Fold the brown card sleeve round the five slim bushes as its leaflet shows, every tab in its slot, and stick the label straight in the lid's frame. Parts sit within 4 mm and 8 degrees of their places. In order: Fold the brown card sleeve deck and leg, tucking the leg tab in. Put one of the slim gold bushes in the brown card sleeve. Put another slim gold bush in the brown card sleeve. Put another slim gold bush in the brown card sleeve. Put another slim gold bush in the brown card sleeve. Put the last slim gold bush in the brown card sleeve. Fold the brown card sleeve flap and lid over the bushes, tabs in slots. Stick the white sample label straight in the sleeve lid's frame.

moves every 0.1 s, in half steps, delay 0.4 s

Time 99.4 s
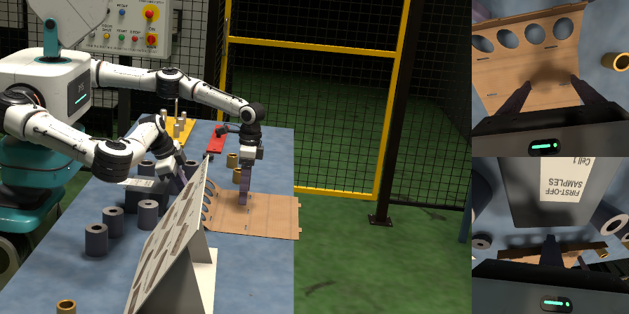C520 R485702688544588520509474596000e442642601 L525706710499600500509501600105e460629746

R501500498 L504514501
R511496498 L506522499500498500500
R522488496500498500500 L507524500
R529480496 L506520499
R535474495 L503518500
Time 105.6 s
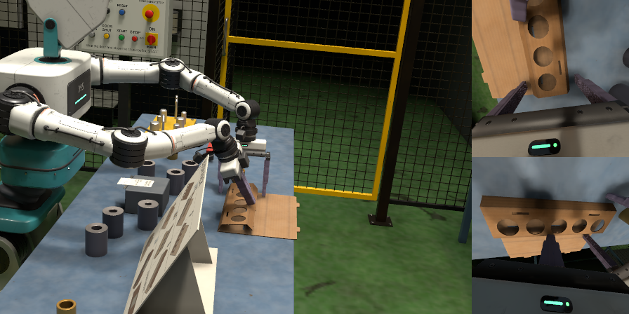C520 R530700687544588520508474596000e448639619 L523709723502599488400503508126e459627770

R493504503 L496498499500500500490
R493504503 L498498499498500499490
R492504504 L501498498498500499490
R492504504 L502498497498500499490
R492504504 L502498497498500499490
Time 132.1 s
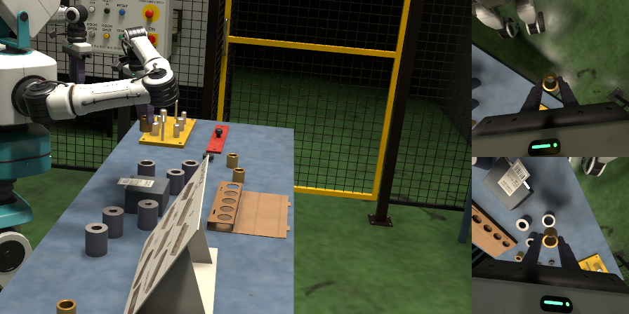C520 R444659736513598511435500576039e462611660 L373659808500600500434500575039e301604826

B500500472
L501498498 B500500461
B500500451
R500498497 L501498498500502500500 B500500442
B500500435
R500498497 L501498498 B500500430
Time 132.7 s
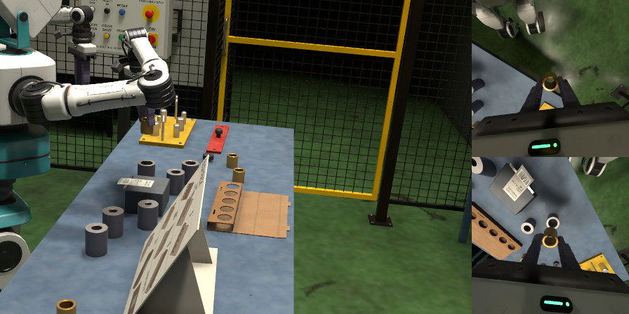C520 R446659729514598511439500579039e460611655 L379659806500600500439500579039e307604827

R501498498500502500500 B500500425
B500500423
B500500422
B500500424
B500500427
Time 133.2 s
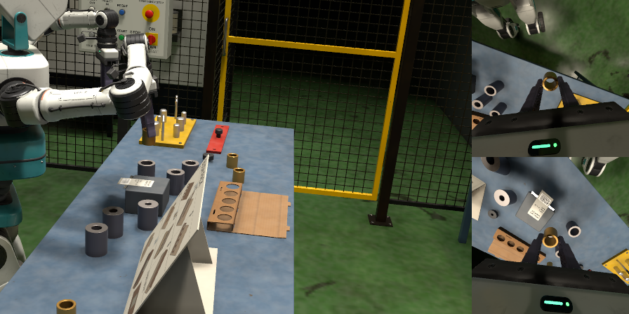C520 R450659702516598507460500592039e447611628 L404659792500600500460500592039e337604831

B500500432
B500500438
B500500446
B500500455
R499498502 B500500465
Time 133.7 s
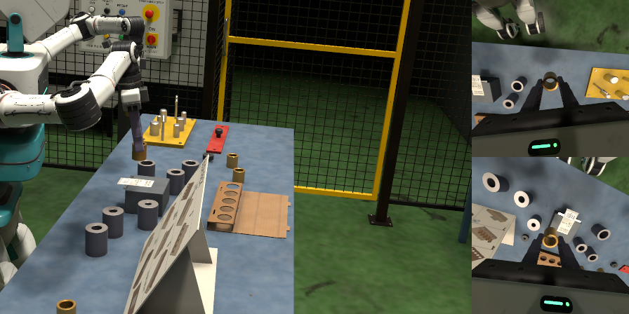C520 R447659670517598502488500599039e423611599 L428659770500600500488500599039e375604825

B500500476
L499500502 B500500488
R500498503500498500500 L498500503
hold
hold
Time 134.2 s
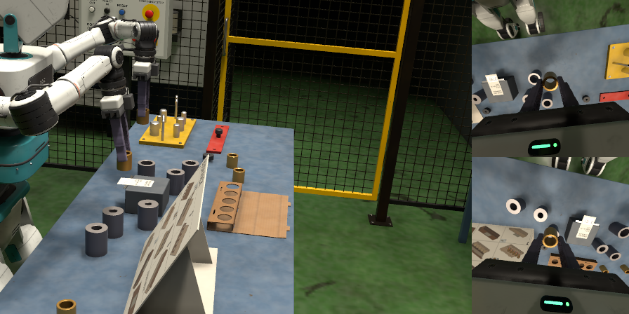C520 R441659651517598499506500600039e402611585 L439659752500600500506500600039e399604816

L500496500500498500500
hold
L500498500
hold
hold
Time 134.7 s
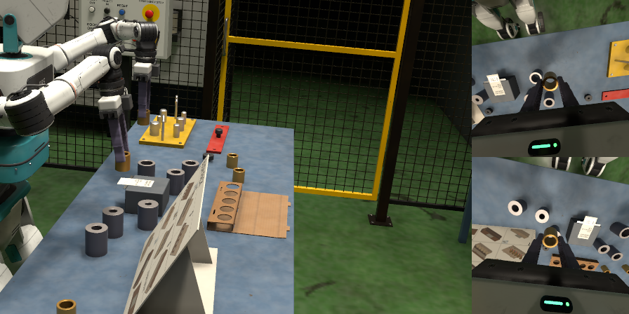C520 R440659650517598499506500600039e400611584 L440659752500600500507500600039e401604815

B502500500
B511500500
B525500500
B540500500
B549500500
B549500500
B542500501
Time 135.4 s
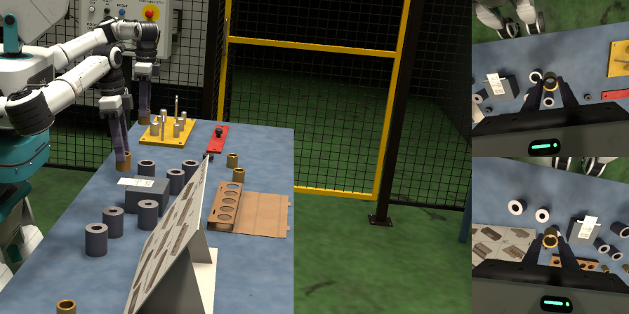C520 R441658650518598499506500600039e402611584 L441658752501600500506500600039e402604815

B528500501
B512500500
hold
hold
hold
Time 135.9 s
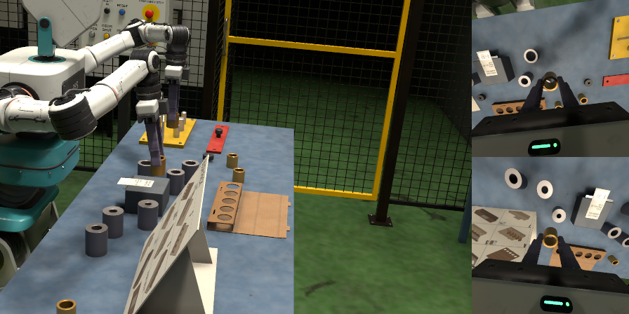C520 R466659649517599499506500600039e425611582 L465659750500600500506500600039e426604813

hold
hold
hold
L509504494
L525510486
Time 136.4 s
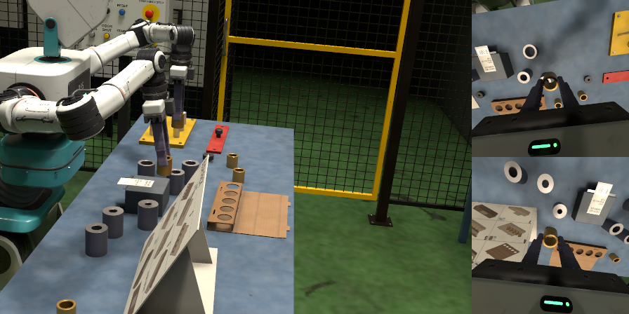C520 R468659649518598499506500600039e428611582 L468659750500600500506500600039e429604813

L546520473
L562528463
L575536455
L583540451
L586542448e554510430
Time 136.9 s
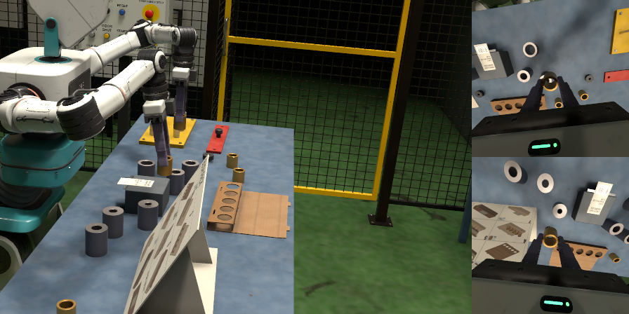C520 R468659649517598499506500600039e428611582 L470660749500600500506500600039e431604811

L587540449e550510425
L587540449e546514420
L587542449
L579546453
L568552459
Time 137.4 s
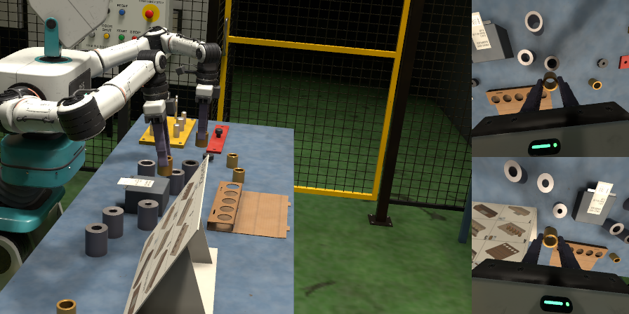C520 R468659649517598499506500600039e428611582 L491670737499600500506500600039e445607796

L543556474
L521554488
L507540497
L502524501
hold
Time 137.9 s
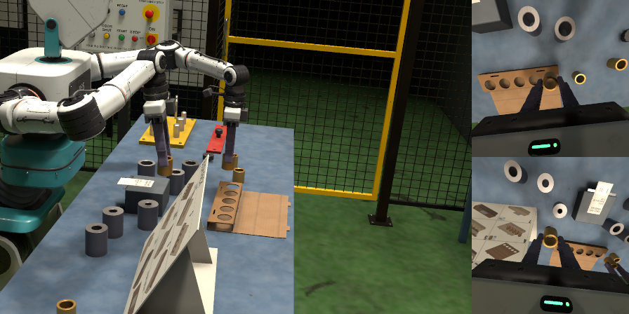C520 R468659648517598499506500600039e428611582 L512683724499600500506500600039e456614774

L500502500
L500498500
hold
hold
hold
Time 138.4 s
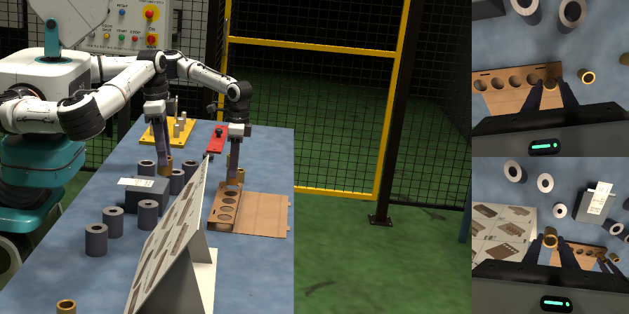C520 R468659649517598499506500600039e428611582 L515693722500600500506500600039e458619771

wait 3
L500504503
L502510504
L502518504
L502524501500502500500e502508497
L500526500e502510497
L500526500e501512498
L500520500e501508498
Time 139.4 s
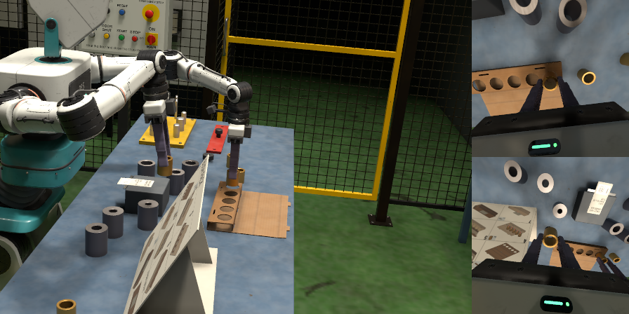C520 R468659648517598499506500600039e428611582 L515694723500600500506500600039e458620771

L500514500e502506497
L498506499e501502498
hold
hold
hold
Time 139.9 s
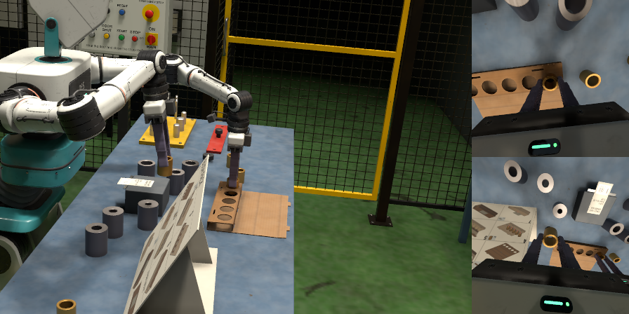C520 R468659648517598499506500600039e428611582 L515701723500600500507500600039e458623771

L500500500500500500510
L500500500500500500508
hold
hold
hold
hold
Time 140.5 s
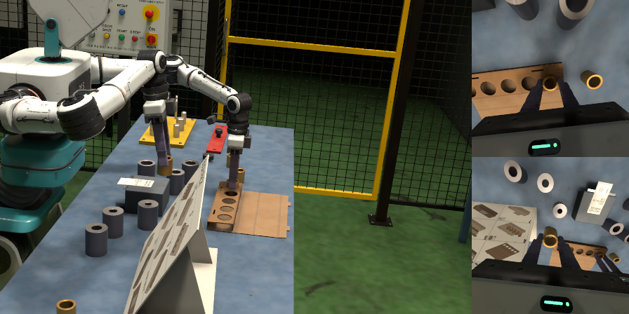C520 R468659648517598499506500600039e428611582 L515702723500600500507500600039e458623771

R502500501 L500498500
R508504503500498500500 L500488500
R520508507500496500500 L500474500
R539518515500494500500 L499452502500498500500
R556530522500490500500 L500436507
R568538528500488500500 L500438527500498500500
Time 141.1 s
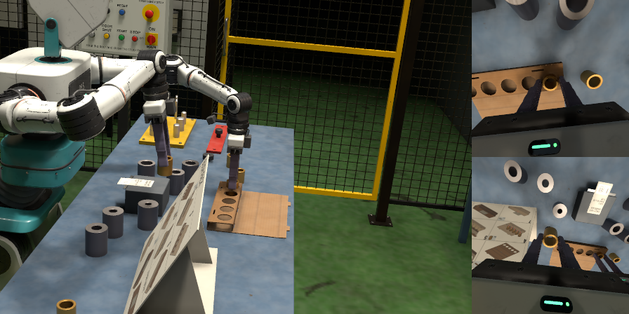C520 R468659649517598499506500600039e428611582 L515702723500600500507500600047e458623771

R579540531500486497500 L499448553500496500500
R582542533500484497500 L498468579499494502500e482476553
R582544533501484498500 L497486595499492502500e478486563
R582544533501486498500 L499496602500492500500
R580546532500486497500 L499500602502492501500
